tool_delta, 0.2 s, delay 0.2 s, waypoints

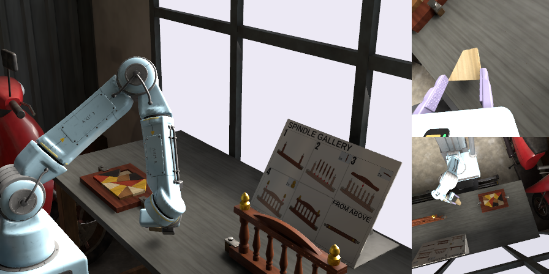R -100 783 1341, 2 69 72, 100 0 -2, 62. Base. Camera 842, 0 36 93, 100 1 0

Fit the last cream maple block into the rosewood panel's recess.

R583468558513500488494 B500501500
